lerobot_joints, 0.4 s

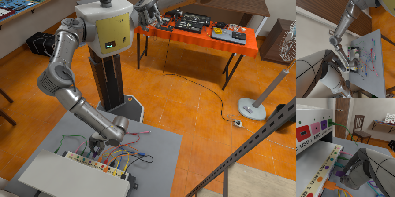R joints 85 49 -121 75 -87 84 19, 573 -413 62, 24 -36 -90, -86 -51 -3, 1, tips 17 39 133, 19 65 135, 7 48 68, -11 46 60. L joints 102 62 -43 134 106 -71 -3, 447 29 567, 50 1 -86, 13 99 8, 17, tips 16 -28 122, 17 -74 123, 7 -47 80, -11 -44 71. Torso joints 770. Base. Camera 998 -435 923, -50 42 -76, 60 80 4
{"right_j1.pos": 84.8, "right_j2.pos": 49.0, "right_j3.pos": -121.4, "right_j4.pos": 75.2, "right_j5.pos": -87.4, "right_j6.pos": 83.9, "right_j7.pos": 19.1, "right_grip.pos": 1, "right_thumb_x.pos": 16.7, "right_thumb_y.pos": 38.9, "right_thumb_z.pos": 133.5, "right_index_x.pos": 18.8, "right_index_y.pos": 64.7, "right_index_z.pos": 134.9, "right_middle_x.pos": 7.2, "right_middle_y.pos": 48.4, "right_middle_z.pos": 67.8, "right_ring_x.pos": -10.8, "right_ring_y.pos": 46.3, "right_ring_z.pos": 60.3, "left_j1.pos": 102.0, "left_j2.pos": 62.5, "left_j3.pos": -43.3, "left_j4.pos": 133.8, "left_j5.pos": 105.8, "left_j6.pos": -71.4, "left_j7.pos": -2.9, "left_grip.pos": 16, "left_thumb_x.pos": 15.9, "left_thumb_y.pos": -27.5, "left_thumb_z.pos": 122.1, "left_index_x.pos": 17.4, "left_index_y.pos": -74.0, "left_index_z.pos": 123.4, "left_middle_x.pos": 6.8, "left_middle_y.pos": -46.9, "left_middle_z.pos": 79.8, "left_ring_x.pos": -10.8, "left_ring_y.pos": -43.7, "left_ring_z.pos": 71.2, "t1.pos": 770.4, "forward.pos": 0.0, "left.pos": 0.0, "turn_left.pos": 0.0}

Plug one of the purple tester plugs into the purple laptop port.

{"right_j1.pos": 85.0, "right_j2.pos": 48.1, "right_j3.pos": -121.9, "right_j4.pos": 75.1, "right_j5.pos": -88.2, "right_j6.pos": 84.4, "right_j7.pos": 20.5, "right_grip.pos": 0, "right_thumb_x.pos": 29.7, "right_thumb_y.pos": 62.9, "right_thumb_z.pos": 123.5, "right_index_x.pos": 21.2, "right_index_y.pos": 40.6, "right_index_z.pos": 124.6, "right_middle_x.pos": 7.2, "right_middle_y.pos": 47.7, "right_middle_z.pos": 68.3, "right_ring_x.pos": -10.8, "right_ring_y.pos": 46.1, "right_ring_z.pos": 60.5, "left_j1.pos": 102.0, "left_j2.pos": 62.5, "left_j3.pos": -43.3, "left_j4.pos": 133.8, "left_j5.pos": 105.9, "left_j6.pos": -71.4, "left_j7.pos": -2.9, "left_grip.pos": 16, "left_thumb_x.pos": 15.7, "left_thumb_y.pos": -28.2, "left_thumb_z.pos": 122.1, "left_index_x.pos": 17.1, "left_index_y.pos": -74.4, "left_index_z.pos": 123.4, "left_middle_x.pos": 6.8, "left_middle_y.pos": -47.4, "left_middle_z.pos": 79.5, "left_ring_x.pos": -10.8, "left_ring_y.pos": -43.7, "left_ring_z.pos": 71.3, "t1.pos": 770.4, "forward.pos": 0.1, "left.pos": 0.1, "turn_left.pos": 0.0}
